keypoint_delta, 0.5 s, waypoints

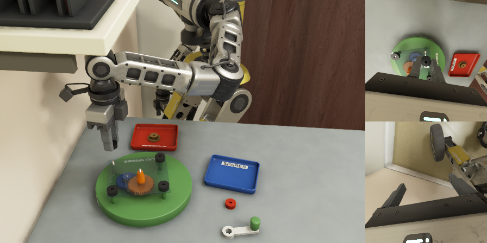R -88 1073 1535, 0 100 0, 45 0 -89, 110. L -167 564 714, 1 100 0, 23 0 97, 24. Base. Camera 1532, 0 58 82, 100 0 0

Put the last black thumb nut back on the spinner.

L498510499494501476506500522
